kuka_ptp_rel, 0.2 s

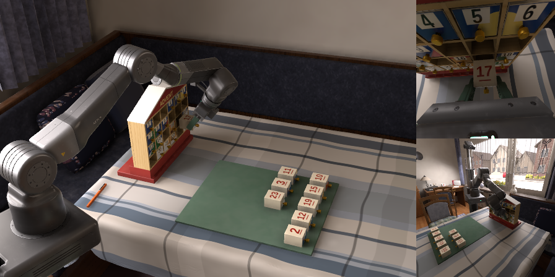R joints -1 75 29 33 89 -114, 750 77 126, -20 54 -82, 94 35 0, 45. Torso joints 499. Base. Camera -463 -1225 1134, 60 61 -52, 69 -72 -5

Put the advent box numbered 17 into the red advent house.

PTP_REL {A1 -0.73, A2 -0.57, A3 1.33, A4 0.18, A5 -1.02, A6 0.18}
GRIP(41.0)
